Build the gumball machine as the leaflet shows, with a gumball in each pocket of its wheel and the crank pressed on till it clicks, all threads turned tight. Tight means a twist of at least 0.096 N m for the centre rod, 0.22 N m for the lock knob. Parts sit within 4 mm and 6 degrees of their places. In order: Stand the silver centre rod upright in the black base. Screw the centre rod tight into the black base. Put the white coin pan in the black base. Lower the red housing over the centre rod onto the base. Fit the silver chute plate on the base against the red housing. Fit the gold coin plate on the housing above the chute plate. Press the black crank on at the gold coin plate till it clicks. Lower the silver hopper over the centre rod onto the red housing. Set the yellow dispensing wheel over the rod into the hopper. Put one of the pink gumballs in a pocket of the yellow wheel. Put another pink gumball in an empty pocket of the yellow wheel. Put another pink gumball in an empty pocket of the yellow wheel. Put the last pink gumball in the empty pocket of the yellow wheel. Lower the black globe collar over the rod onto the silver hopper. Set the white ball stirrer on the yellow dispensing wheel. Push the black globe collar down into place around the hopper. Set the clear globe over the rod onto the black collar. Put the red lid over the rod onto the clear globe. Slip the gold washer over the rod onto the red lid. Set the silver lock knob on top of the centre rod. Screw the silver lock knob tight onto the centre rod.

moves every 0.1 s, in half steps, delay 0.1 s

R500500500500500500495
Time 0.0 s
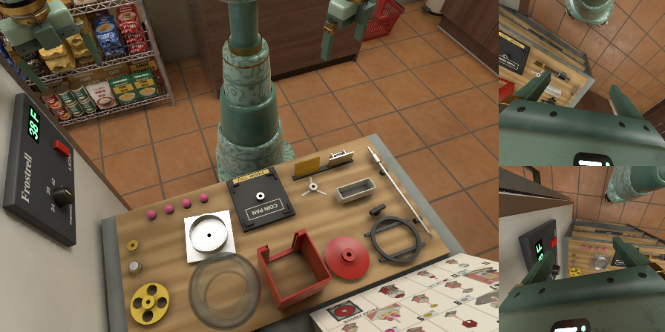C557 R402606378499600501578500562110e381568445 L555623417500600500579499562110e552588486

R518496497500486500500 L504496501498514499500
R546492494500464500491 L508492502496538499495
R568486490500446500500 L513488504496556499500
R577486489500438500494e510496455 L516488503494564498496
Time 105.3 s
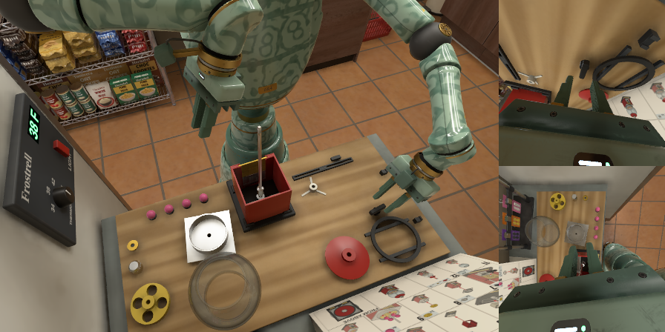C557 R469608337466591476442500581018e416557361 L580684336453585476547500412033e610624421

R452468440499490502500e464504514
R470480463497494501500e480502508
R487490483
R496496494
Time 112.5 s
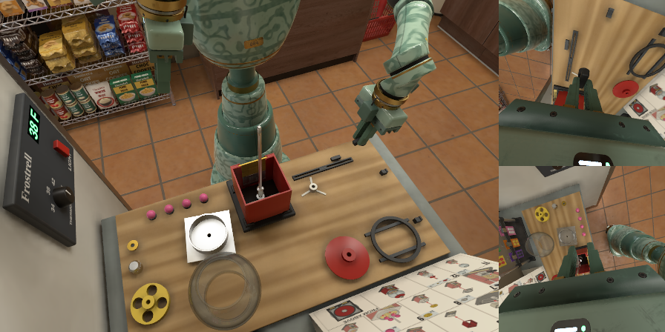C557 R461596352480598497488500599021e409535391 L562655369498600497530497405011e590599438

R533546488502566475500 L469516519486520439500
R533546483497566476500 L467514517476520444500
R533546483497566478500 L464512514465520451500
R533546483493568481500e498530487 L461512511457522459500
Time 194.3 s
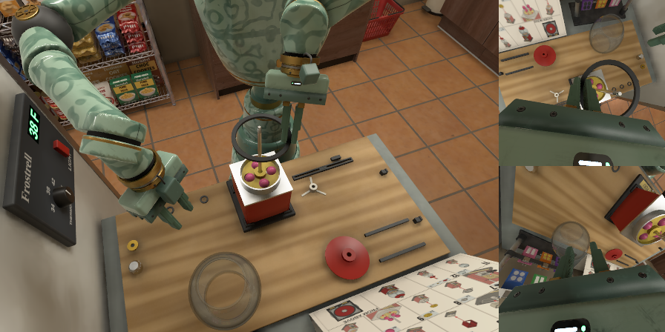C557 R463636309523597489543500590031e406578373 L516626342490585448402500519008e582553400

L501590503
L501586503
L502566501
L499544502
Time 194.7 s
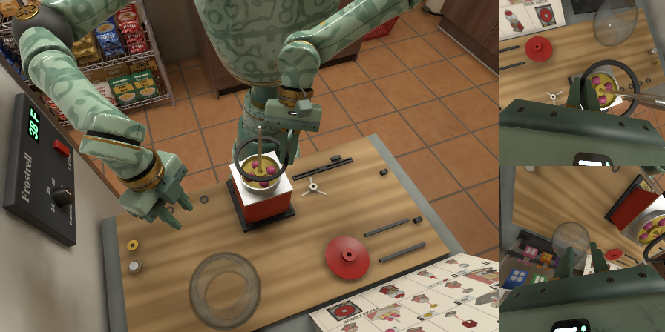C557 R463636309523597489543500590031e406578373 L516643342490585448402500519008e580565398

L499522502
hold
hold
hold
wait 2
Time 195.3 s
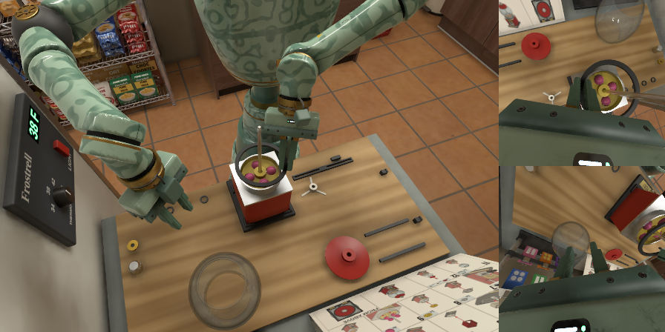C557 R463636309523597489543500590031e406578373 L516646342490585448402500519008e580567398

hold
L497514503497500489500
L492528506493498481500e462522494
L494528504494498486500e474530496
L504518501e498524499
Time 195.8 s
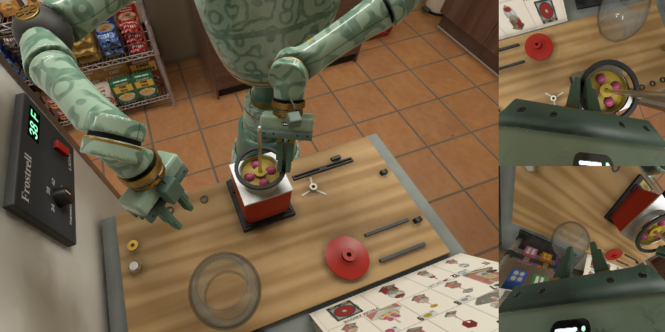C557 R463636309523597489543500590031e406579373 L515651342498584445402510518008e575571397

L508512501501500504500e518522502
L506512502503500511500e524518504
L502508501501500511500
hold
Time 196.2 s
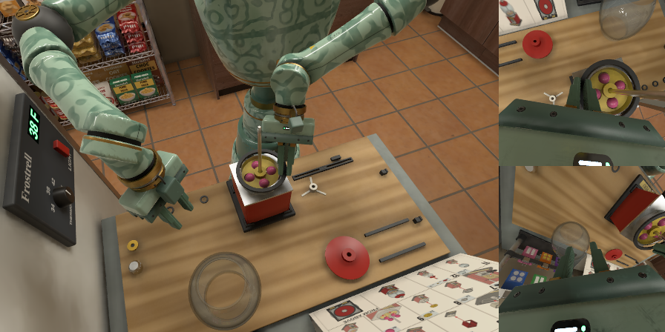C557 R463636309523597489543500590031e406578373 L516653342494584446402504518008e578574398

hold
hold
hold
L501502503
L499504502
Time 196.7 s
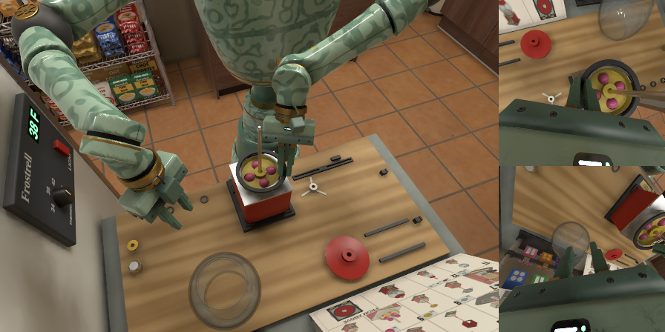C557 R463636309523597489543500590031e406578373 L516653342494584446402504518008e578574398

hold
L500502500
hold
L500498500
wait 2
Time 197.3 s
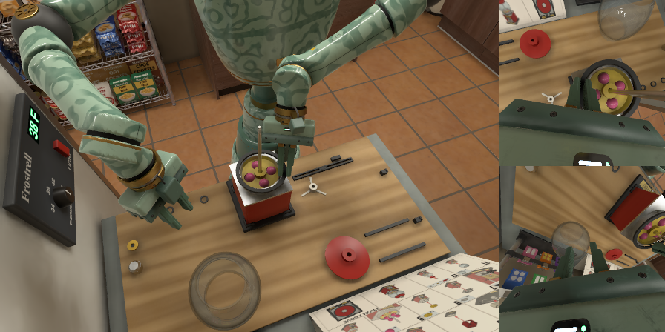C557 R463636309523597489543500590031e406578373 L516654342494584446402504518008e578575398

hold
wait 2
L501500503500500500510
hold
hold
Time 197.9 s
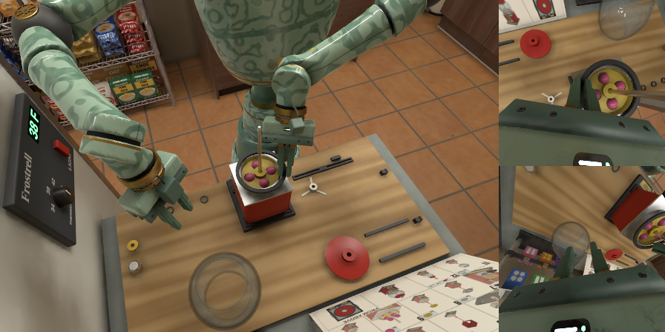C557 R463636309523597489543500590031e406578373 L517654342494584446402504517017e578575398

hold
L496498501
L496476511
L499448523
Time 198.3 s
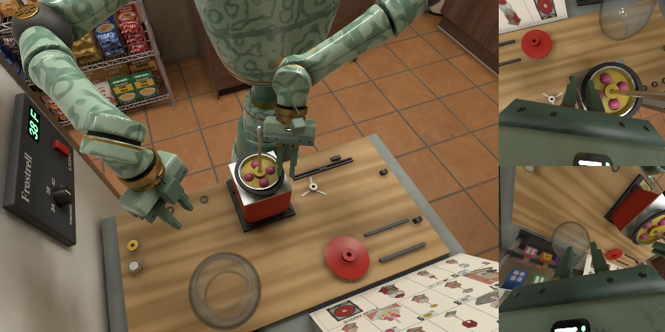C557 R463636309523597489543500590031e406578373 L516652343494584446402504518018e579573398

L508430534500502500500
L512430540500502500509
L529480534495508503500
L548546526488514505508
